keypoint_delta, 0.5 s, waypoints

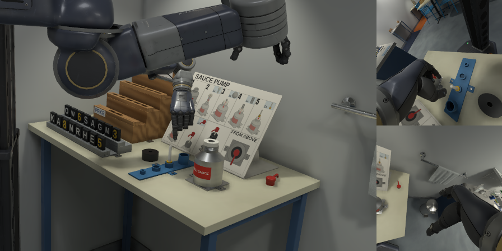R 182 154 1135, 0 100 0, 98 0 22, 96, tips 15 -12 123, 21 106 124, 4 106 125, -13 107 122, -28 104 102. L -3 464 1442, 0 100 0, -5 0 100, 18, tips 15 -23 124, 15 -70 125, 6 -43 74, -10 -40 65, -22 -39 59. Base. Camera 589, 2 29 96, 100 -8 0

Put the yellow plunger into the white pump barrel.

R500500500 L489523508499499500499499500t500500500i500499500m500500501r500500500l500499499 B500500500
